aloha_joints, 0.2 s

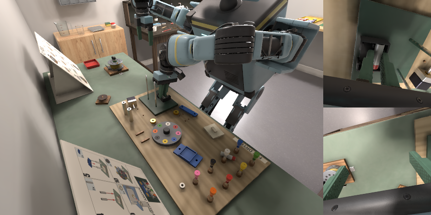R joints 151 70 -95 128 -66 103 -119, 361 -310 231, 0 0 -100, 1 100 0, 110. L joints 133 4 -110 104 88 -70 10, 435 -45 49, 20 -1 -98, 98 -1 20, 13. Torso joints 383. Base. Camera 801 510 522, -42 -65 -64, -83 56 -3
[2.326, 0.067, -1.913, 1.822, 1.531, -1.221, 0.176, 0.12, 2.633, 1.218, -1.654, 2.231, -1.145, 1.798, -2.078, 1.00, 0.383, 0.000, 0.000, 0.000]

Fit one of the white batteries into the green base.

[2.309, 0.060, -1.924, 1.813, 1.517, -1.212, 0.178, 0.00, 2.631, 1.218, -1.655, 2.227, -1.147, 1.798, -2.082, 1.00, 0.383, 0.000, 0.000, 0.000]
